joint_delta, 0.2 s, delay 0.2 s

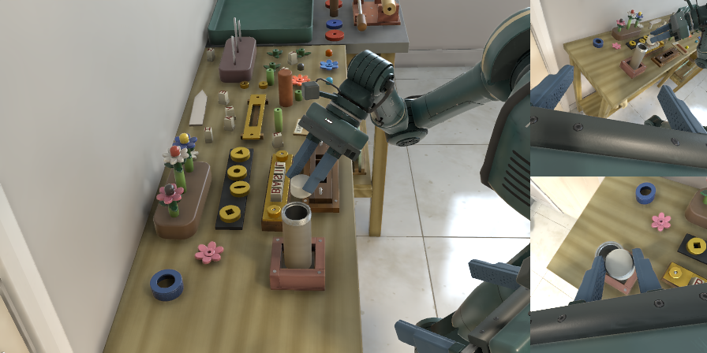R joints 39 23 -31 131 -136 98 19, 441 -58 193, 53 47 -71, 66 -75 0, 36. L joints -17 49 77 140 -58 89 -10, 265 314 335, 65 -64 -41, -70 -72 2, 110. Torso joints 378. Base. Camera 377 740 839, 12 -77 -62, -99 -11 -6

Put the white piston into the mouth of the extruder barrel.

R501458453465444482504497 L500498499500499500499500 B500500500
